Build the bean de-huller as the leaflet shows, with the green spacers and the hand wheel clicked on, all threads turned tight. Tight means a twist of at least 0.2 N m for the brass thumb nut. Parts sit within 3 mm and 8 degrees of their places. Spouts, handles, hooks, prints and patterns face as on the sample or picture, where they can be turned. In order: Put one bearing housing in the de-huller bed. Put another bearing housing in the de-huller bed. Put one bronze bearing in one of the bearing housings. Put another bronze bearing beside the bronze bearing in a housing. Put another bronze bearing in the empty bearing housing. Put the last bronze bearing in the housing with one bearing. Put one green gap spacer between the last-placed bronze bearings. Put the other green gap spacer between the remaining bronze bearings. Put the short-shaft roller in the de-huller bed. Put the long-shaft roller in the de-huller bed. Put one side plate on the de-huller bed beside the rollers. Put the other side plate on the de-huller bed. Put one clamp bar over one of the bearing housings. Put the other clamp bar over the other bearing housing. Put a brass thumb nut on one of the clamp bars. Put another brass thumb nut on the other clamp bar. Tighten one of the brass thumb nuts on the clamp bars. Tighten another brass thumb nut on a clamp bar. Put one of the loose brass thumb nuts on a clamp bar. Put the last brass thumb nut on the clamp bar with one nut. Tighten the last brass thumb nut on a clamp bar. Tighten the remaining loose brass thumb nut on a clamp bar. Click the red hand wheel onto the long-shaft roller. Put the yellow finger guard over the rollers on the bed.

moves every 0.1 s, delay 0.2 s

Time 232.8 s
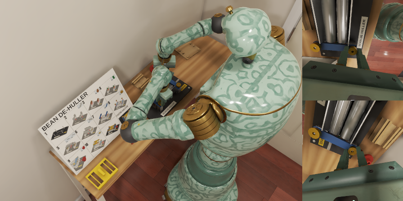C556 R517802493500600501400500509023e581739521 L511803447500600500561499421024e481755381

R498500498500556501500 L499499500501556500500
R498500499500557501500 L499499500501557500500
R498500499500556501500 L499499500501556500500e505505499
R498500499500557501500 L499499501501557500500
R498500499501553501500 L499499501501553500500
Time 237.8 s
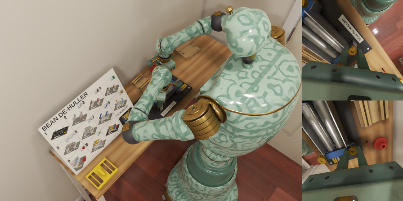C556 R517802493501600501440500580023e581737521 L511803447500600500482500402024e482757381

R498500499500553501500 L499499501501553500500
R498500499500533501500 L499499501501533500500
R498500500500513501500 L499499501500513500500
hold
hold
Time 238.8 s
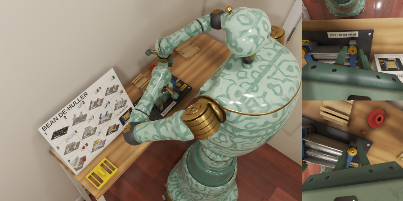C556 R516802493501600501507499600031e579734522 L511802447500600500422500438031e484759381

R500500500500444500500 L501500500500444500500
R500500500500444500500e503509498 L500500500499444500500
R500499500500443500500 L500499500499443500500
R501500499500444500500 L501499500499444500500e498497501
R500499499500444500500 L500499500500444501500
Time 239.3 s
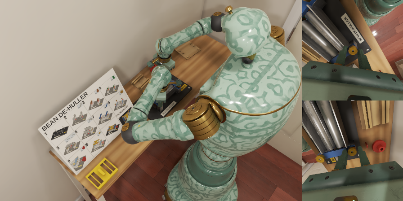C556 R516802493500600501420500560031e581737521 L511803447501600500511500401031e482757381

R500500499500444500500 L501500499500444501500
R500499500500444500500 L500500499500444500500e497496501
R500499500500444500500 L500499500500444500500
R501500500500444500500 L500499500500443500500
R501500500500444500500 L500499500500443500500e498497501
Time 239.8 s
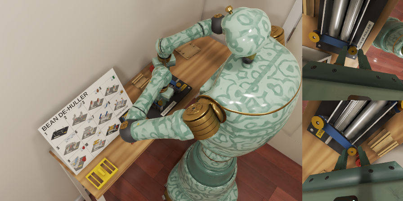C556 R516802493500600501408501461031e581740520 L511803447500600500591500458031e480755381

R500499500500443500500 L500500500500444500500
R500499500500443500500 L501500500500444500500
R500500500500445500500 L500499499500444500500
R500500500500444500500 L500499499500444500500e498497500
R501500499500446500500e502507497 L501500500500446499500
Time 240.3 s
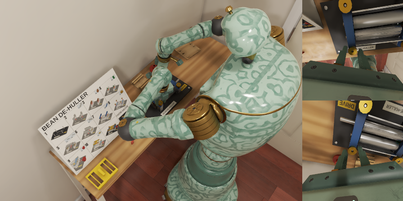C556 R516802493500600501487501401031e582742519 L511803447499600500582500558031e479752382

R501499499500458500500 L501500500500458499500
R500499500500472500488 L500499500499472500488
R500500500500496500500 L500499500500497500500
R500500501500520500500 L501500500500520500500
R500500501500539500500 L501500500500539500500
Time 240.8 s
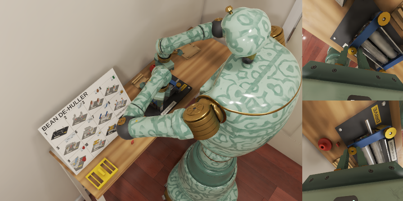C556 R516802493500600501558501418023e583744518 L511802447500600499521500598024e477750383

R500500500500551500500 L501500500500551500500e503506498
R500500500500555500500 L501500500501555500500
R500500500500557500500 L500500500501556499500
R500500500500557500500 L500500500500557499500e503505498
R500500499501556500500 L500500500500557500500
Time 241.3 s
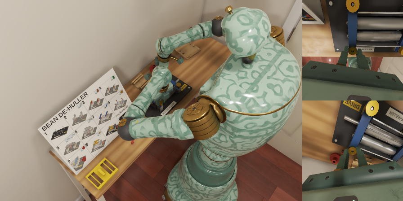C556 R516802493500600500480501402023e582743519 L511802447500600500585500552024e478752382

R500500499501557500500 L500500500501557500500
R500500499500556500500 L500500500501556500500e504505498
R500500499500556500500 L500500500500556500500
R500500499500557500500 L500500500500557500500e504505499
R499500498500557500500 L500500500501557500500
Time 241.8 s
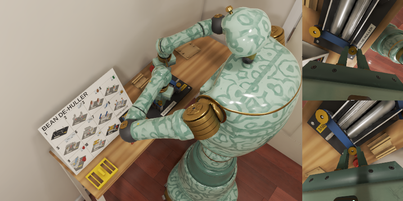C556 R516802493500600501405501468023e582740520 L511802447500600500588500452024e480754381

R499500498500556500500 L500500500501556500500
R499500498500556501500 L499500500500556500500e504506499
R498500498500556501500 L499500500500556500500
R498500499500557501500 L499500500501557500500
R498500499500557501500 L499500500501557500500e504506498
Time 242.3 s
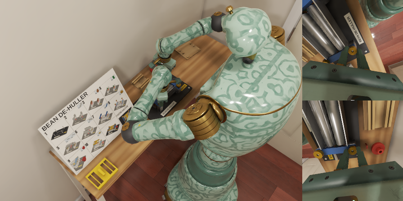C556 R517802493501600501425500566023e581737521 L511803447500600499503499400024e482756381

R498500499500557501500 L499500501501557500500
R498500499501553501500 L500500501501553500500
R497500499501533501500 L500500501501534499500
R497500500500512500500
L500500500500502500500
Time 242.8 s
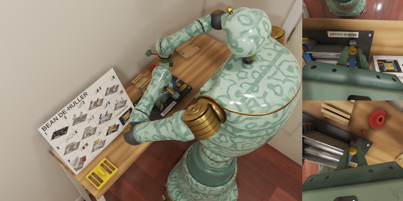C556 R517802493501600501514499599023e580734522 L511803447500600500418500443024e483759381

R497500500500500501500
hold
R498500500500499501510 L500500500500499500510
R498500500500496501508 L500500500500497500507
R498500500500490501500 L500500500500491500500e502501500
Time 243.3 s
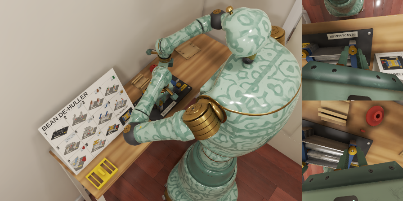C556 R517802493502600501519499598023e579734522 L511803447500600500415500447024e483759381

R499500500500474501500 L500499500500474500500
R500499499500456500500 L501499499500456500500
R501499500500448500500 L500500499499448500500e497497501
R500499500500446500500 L500500500500446500500
R500500500500446500500 L500499500500446500500
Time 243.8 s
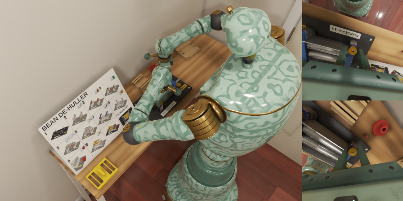C556 R516802493501600501472499596031e580735521 L511803447500600500448500414031e483758381

R500500499500446500500 L500499500500446500500e497495501
R501500499499446500500 L500500500499446500500
R501500500499447500500 L500500500499446500500
R500499501500447500500e502508498 L501499500500446500500e497497501
R500499500500446500500 L501499499500447500500
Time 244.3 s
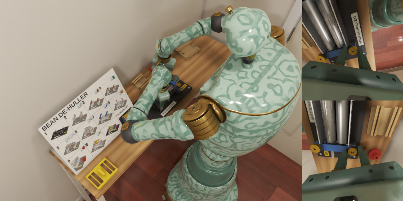C556 R516802493500600501404500528031e581738521 L511803447500600500544500410031e481756381

R500500499500446500500 L500499499500447500500
R500500499500446500500 L500499500500446500500e498496501
R500500500500446500500 L500500500499446500500
R501499500500446500500 L500500500499446500500
R501499500500447500500 L500500500500446500500e498497501
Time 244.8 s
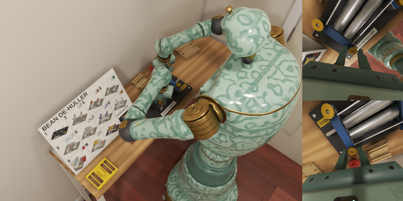C556 R516802493501600501424501435031e582741520 L511802447500600500599500488031e479754382

R500499500500448500500 L501499499500448500500
R500500500499459500500 L501499499500459500500
R500500500499473500483 L500499500500473500483
R501500500500497500500 L500500500500497500500
R500499500501519501500 L500500500500519500500e503504499
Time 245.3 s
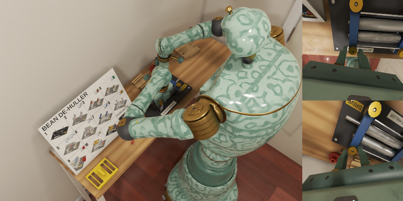C556 R516802493501600500501500400031e582743519 L511802447500600500573500569031e478751382

R500499500501536500500 L500500500500536500500
R500499500500545500500 L500500500500545500500
R500499499500548500500 L500500500500549500500
R500499499501548500500 L500500500501548500500e503506498
R500499499501549500500 L500500500501549500500
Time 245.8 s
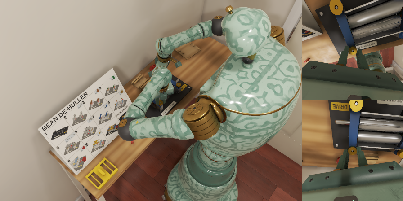C556 R516802493500600500452501412024e582742519 L511802447500600500597500525024e479752382

R500499499500549500500 L500500500501549500500
R500499499500550500500 L500500500500549500500e504505499
R500499499500549500500 L500500500500549500500
R499499498500549500500 L500500500500549499500
R499500498500549500500 L500500500500549499500e504505499
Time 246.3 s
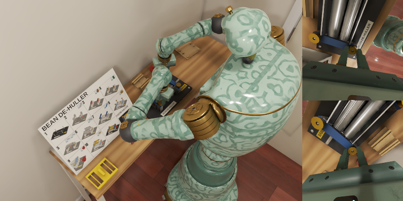C556 R516802493500600501401500484024e582740520 L511802447500600500579500439024e480755382

R499500499500549501500 L500500500500549499500
R499500499500549501500 L500500500500549500500
R499500499500550500500 L499500500500550500500
R499500500500547500500 L500500500501546500500e504505499
R499500500500531500500 L500500500501530500500
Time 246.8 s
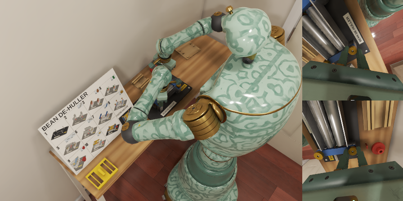C556 R517802493500600501420499560023e581737521 L511802447500600500510500400024e482756381

R500499500500512500500 L500500500500512500500
hold
hold
R500499500500522500500 L500500500500523500500
R500499500500540500500 L500500500500540500500e504505499
